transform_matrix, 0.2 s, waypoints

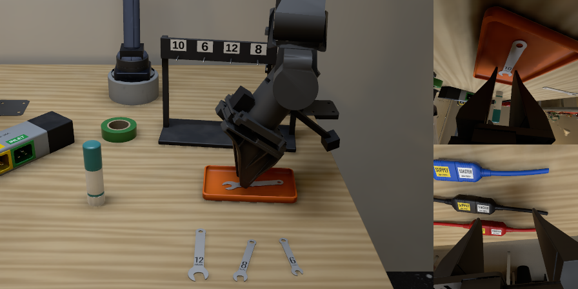R 398 -298 130, -1 -5 -100, -4 100 -5, 75. L 343 191 18, 6 -57 -82, 99 10 0, 24. Camera 1103 91 492, -87 6 -48, 6 100 3
right matrix: -0.999 -0.044 -0.008 0.398 -0.043 0.998 -0.050 -0.298 0.010 -0.050 -0.999 0.130; gripper: 0.075
left matrix: -0.083 0.995 0.055 0.343 0.817 0.100 -0.568 0.191 -0.571 -0.002 -0.821 0.018; gripper: 0.024

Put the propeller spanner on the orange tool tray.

right matrix: -0.999 -0.044 -0.007 0.398 -0.043 0.998 -0.050 -0.298 0.010 -0.050 -0.999 0.130
left matrix: -0.086 0.995 0.052 0.344 0.823 0.101 -0.558 0.192 -0.561 -0.005 -0.828 0.024; gripper: 0.034
